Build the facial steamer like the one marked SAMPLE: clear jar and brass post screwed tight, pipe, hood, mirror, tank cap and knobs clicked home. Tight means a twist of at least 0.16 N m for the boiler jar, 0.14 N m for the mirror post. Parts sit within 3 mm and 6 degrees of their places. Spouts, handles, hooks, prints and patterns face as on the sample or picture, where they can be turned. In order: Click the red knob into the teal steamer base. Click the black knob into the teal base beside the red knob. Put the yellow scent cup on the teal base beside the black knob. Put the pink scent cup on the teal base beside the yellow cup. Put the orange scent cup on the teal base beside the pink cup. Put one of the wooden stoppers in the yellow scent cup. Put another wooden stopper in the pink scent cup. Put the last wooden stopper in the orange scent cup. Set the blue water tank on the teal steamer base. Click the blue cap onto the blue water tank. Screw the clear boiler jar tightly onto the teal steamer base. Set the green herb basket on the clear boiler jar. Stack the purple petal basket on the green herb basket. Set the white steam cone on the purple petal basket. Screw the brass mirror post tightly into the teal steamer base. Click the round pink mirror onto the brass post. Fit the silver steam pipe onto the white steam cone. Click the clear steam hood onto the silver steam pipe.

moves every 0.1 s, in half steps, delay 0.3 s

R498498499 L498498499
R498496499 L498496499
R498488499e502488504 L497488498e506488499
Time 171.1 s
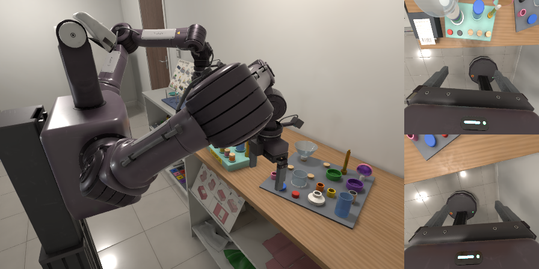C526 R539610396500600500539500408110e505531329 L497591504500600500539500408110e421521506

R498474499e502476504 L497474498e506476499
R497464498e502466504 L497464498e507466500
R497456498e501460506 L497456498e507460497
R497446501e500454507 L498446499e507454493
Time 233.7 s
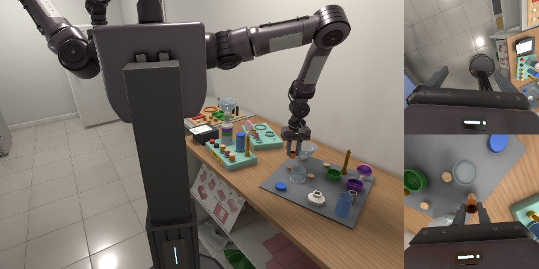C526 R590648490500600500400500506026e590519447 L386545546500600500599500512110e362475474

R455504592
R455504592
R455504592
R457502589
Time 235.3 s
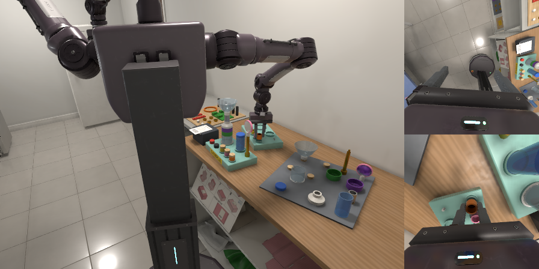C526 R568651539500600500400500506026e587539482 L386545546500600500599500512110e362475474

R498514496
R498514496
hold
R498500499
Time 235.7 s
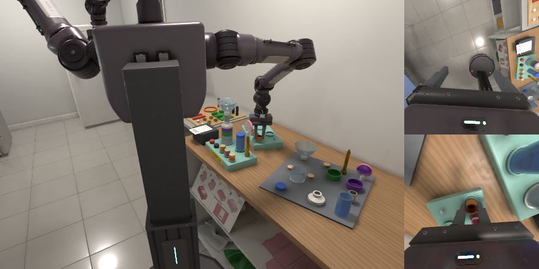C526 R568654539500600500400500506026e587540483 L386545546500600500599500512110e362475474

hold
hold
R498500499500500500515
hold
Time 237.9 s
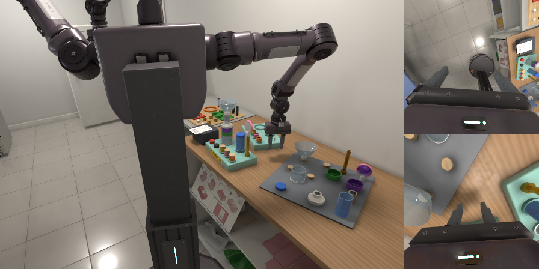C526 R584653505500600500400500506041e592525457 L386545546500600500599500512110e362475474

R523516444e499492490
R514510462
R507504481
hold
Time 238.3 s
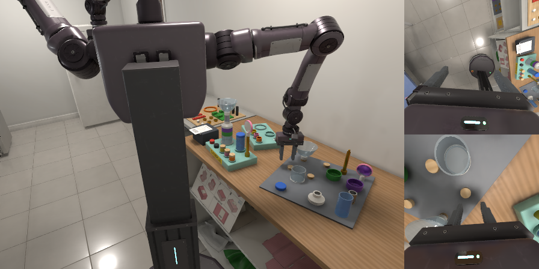C526 R591658488500600500400500506041e591522453 L386545546500600500599500512110e362475474

hold
hold
hold
hold
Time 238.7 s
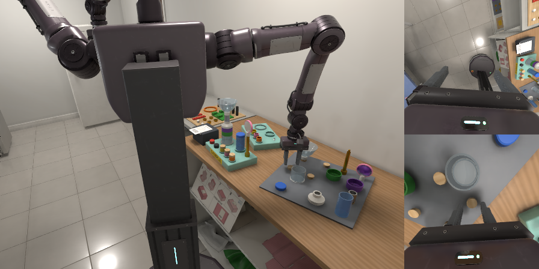C526 R593660485500600500400500506041e591522453 L386545546500600500599500512110e362475474

hold
R497498498
hold
R498498499
hold
R499500497
R499510497
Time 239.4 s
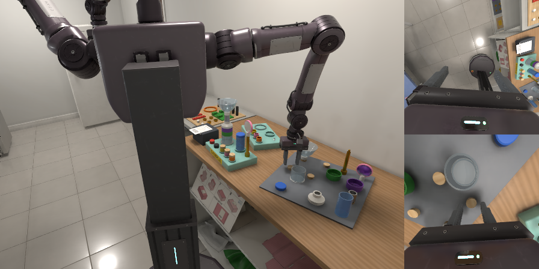C526 R593660485500600500400500506041e591522453 L386545546500600500599500512110e362475474

R499520497
R498520499
R499516497
R498508496
hold
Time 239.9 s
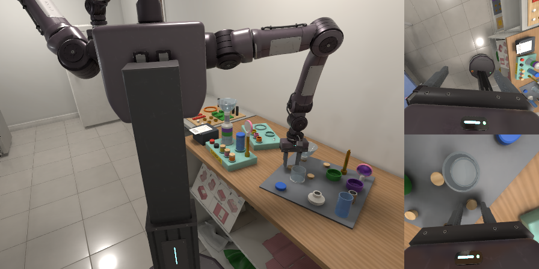C526 R593663485500600500400500506041e592524456 L386545546500600500599500512110e362475474

hold
hold
hold
R498500499500500500460
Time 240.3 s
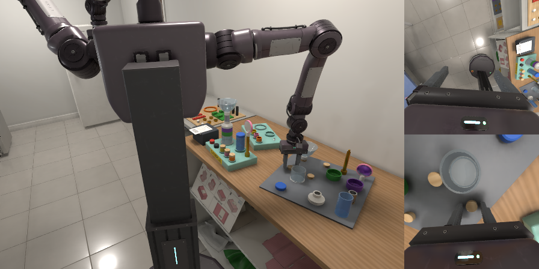C526 R593664485500600500400500506041e592525457 L386545546500600500599500512110e362475474

R498500499500500500460
R498498499501500498460
R499498497501500498464
hold
hold
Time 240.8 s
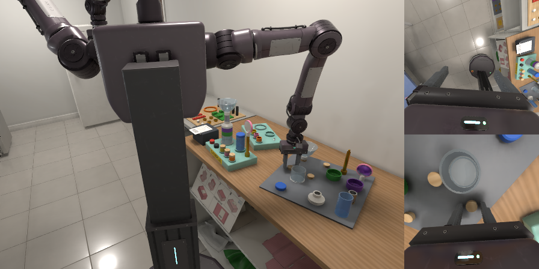C526 R593665485500600500400500506029e592525457 L386545546500600500599500512110e362475474

R498490499
R498478499
R493468515
R482462541
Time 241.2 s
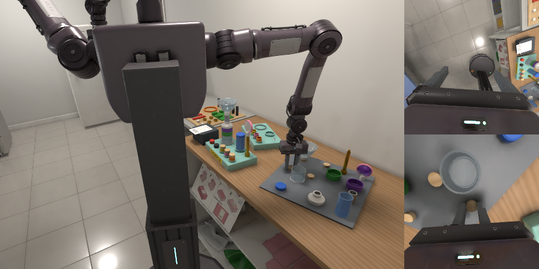C526 R593664485500600500400500506026e592524456 L386545546500600500599500512110e362475474

R475462567
R469468584
R463472594
R464474596
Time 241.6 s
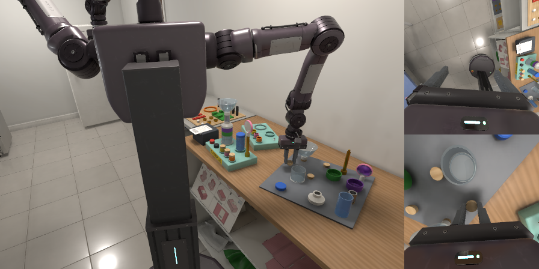C526 R591657491500600500400500506026e591522454 L386545545500600500599500512110e362475474

R465474594
R466474592
R464476593
R463480594
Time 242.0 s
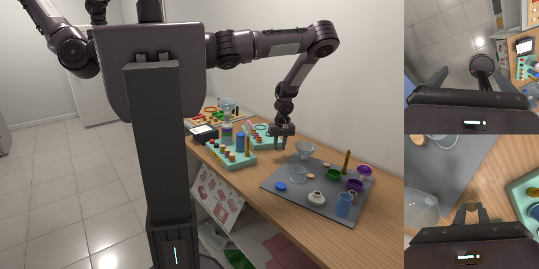C526 R583651512500600500400500506026e592528463 L386545546500600500599500512110e362475474

R464486596
R463492597
R464496596e469528584
R464496593e463526583
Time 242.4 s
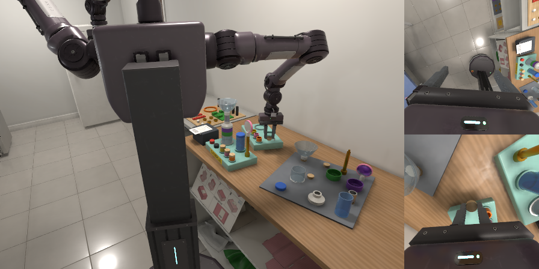C526 R576647533500600500400500506026e589535476 L386545546500600500599500512110e362475474

R469494580e463522571
R477498556
R487496537
R491498518
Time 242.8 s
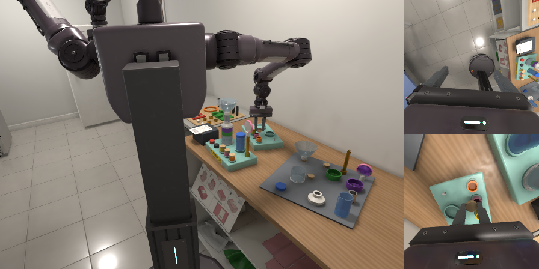C526 R568646554500600500400500506026e582541493 L386545546500600500599500512110e362476474

R496498507
R497498501
hold
hold
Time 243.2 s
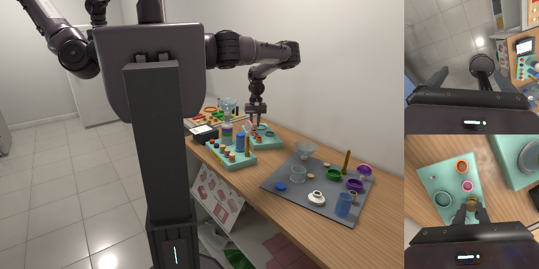C526 R566646562500600500400500506026e579542497 L386545546500600500599500512110e362476474

R497506498
R497512498
R498514499
R498512499
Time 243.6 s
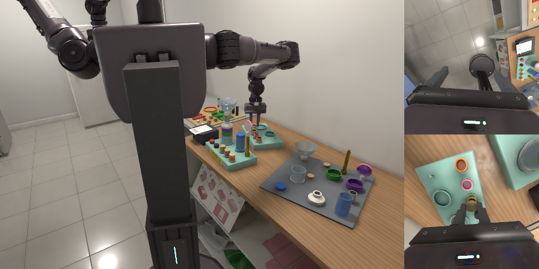C526 R565647562500600500400500506026e579543498 L386545546500600500599500512110e362476474

R499514497
R498514496
R498512496
R499512497
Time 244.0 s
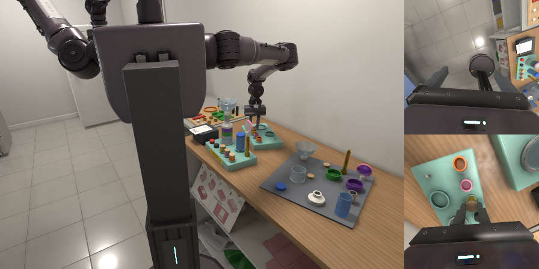C526 R565651562500600500400500506026e578544499 L386545546500600500599500512110e362476474

R498512499
R499512497
hold
R499510497
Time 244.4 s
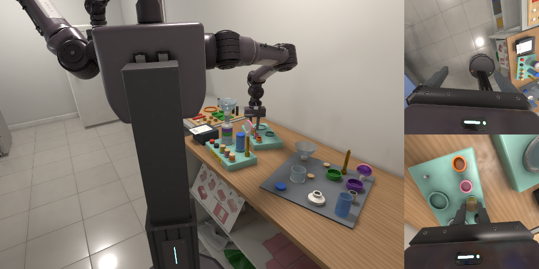C526 R565652562500600500400500506026e577545499 L386545545500600500599500512110e362476474

R499506497
R499500497
hold
R499500497
hold
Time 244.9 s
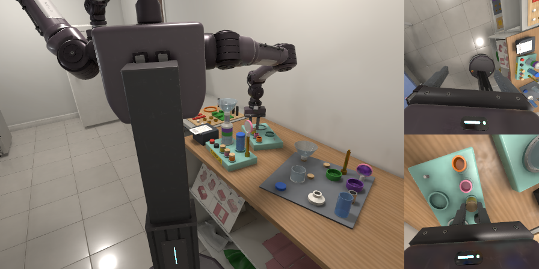C526 R565652562501600500400501506026e577545499 L386545546500600500599500512110e362476474

hold
R499500497502500501516
hold
hold
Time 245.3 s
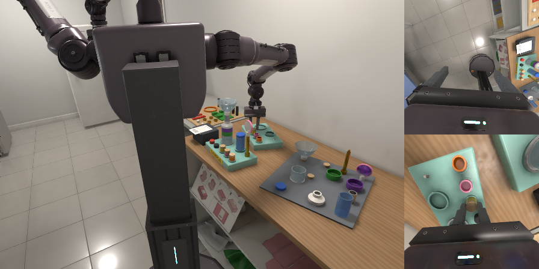C526 R565652562500600500400500506026e577545499 L386545546500600500599500512110e362476474

hold
hold
hold
R498494496
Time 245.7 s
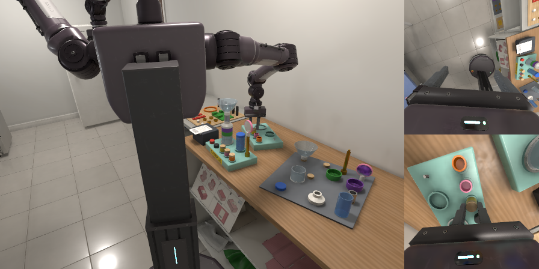C526 R565652562500600500400500506041e578545499 L386545546500600500599500512110e362476474

R498478496
R501462494
R520462475500496500500
R541470453500492500500
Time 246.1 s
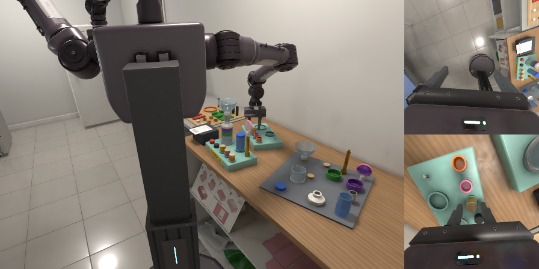C526 R565651562500600500400500506042e578544498 L386545546500600500599500512110e362476474

R557480434500492500500
R565488422500492500500
R568492420500490500500
R567492422500490500500
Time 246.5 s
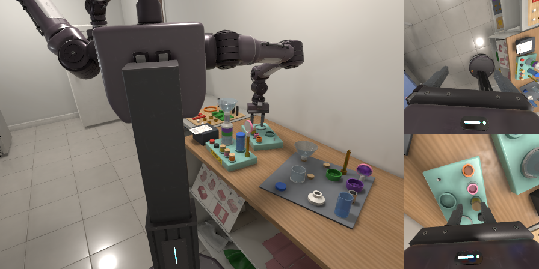C526 R572644556500600500400500502042e585539488 L386545546500600500599500512110e362476474

R566492423500490500500
R566492423500490500500
R567492422498490499500
R567492422500490500500
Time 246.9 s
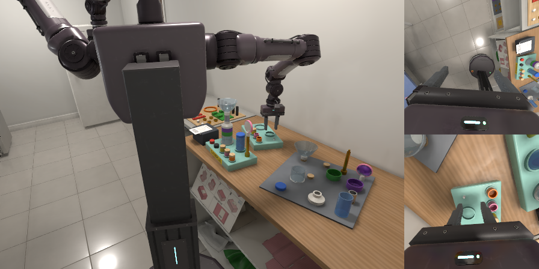C526 R587643538500600500400500495042e590533473 L386545545500600500599500512110e362476474

R567492422500490500500
R567492422500490500500
R568492420500490500500
R569490423500490500500e498482461
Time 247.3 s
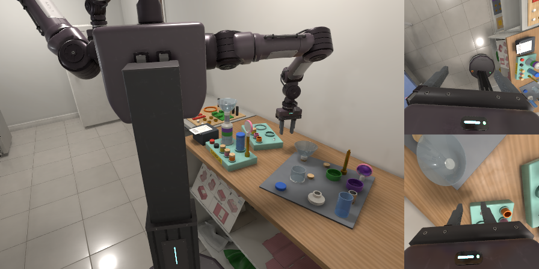C526 R602641522500600500401500487042e592527460 L386545546500600500599500512110e362476474

R569490423500490500500e498490466
R566492423500490500500
R567494422500490500500
R565502425501490498500
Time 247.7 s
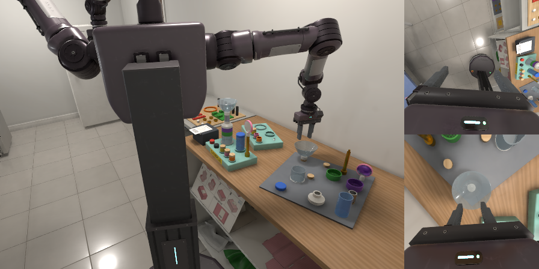C526 R618640505500600500402500479042e591523451 L386545546500600500599500512110e362475474

R545534446501494498500
R524566468500496500500
R510580487
R502574497
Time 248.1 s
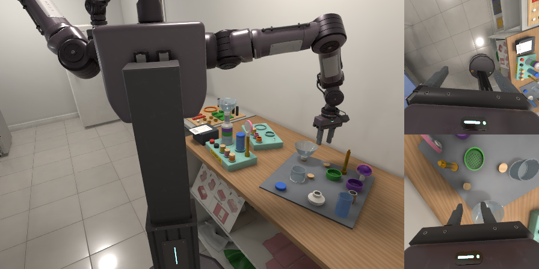C526 R632640489500600500404500472042e591521450 L386545545500600500599500512110e362475474

R498552499
R498528496
R498510496
hold
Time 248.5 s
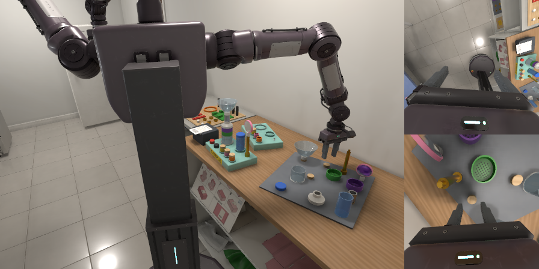C526 R635657487499600500404499471042e592529461 L386545546500600500599500512110e362475474

hold
hold
R498500499
hold
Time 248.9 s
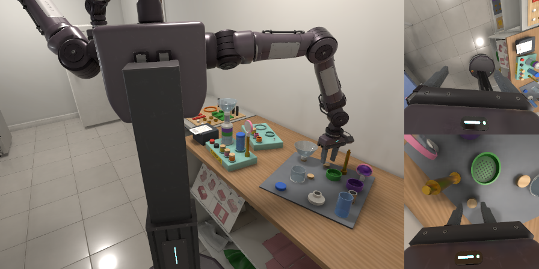C526 R635659486500600500404500471042e592530462 L386545545500600500599500512110e362475474

R497504498
R497514498
R497520498
R497520498
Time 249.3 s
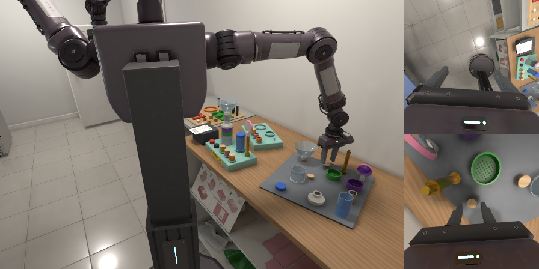C526 R635660487500600500404500471042e592530462 L386545546500600500599500512110e362475474

R497512501
R499504497
hold
hold
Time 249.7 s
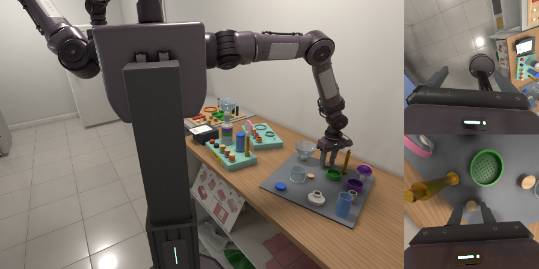C526 R634664487499600500404499471042e591533466 L386545546500600500599500512110e362475474

hold
R498498499500500500460
R498498499500500500460
R498498499500500500460
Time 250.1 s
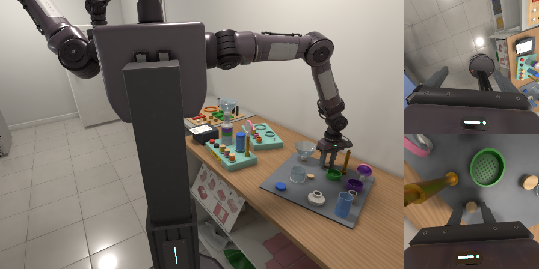C526 R634665487500600500404500471042e591533466 L386545546500600500599500512110e362475474

hold
hold
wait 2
R497498498500500500473
hold
